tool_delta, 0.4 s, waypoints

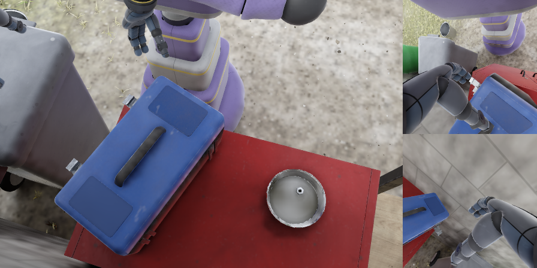R -338 480 318, 0 100 0, -28 0 -96, 83, tips 17 -11 104, 26 92 107, 7 92 107. L -139 676 444, 21 75 -63, 64 -59 -49, 83, tips 17 11 104, 26 -93 106, 7 -93 106. Camera 954, -4 94 34, 100 4 0

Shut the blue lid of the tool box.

done
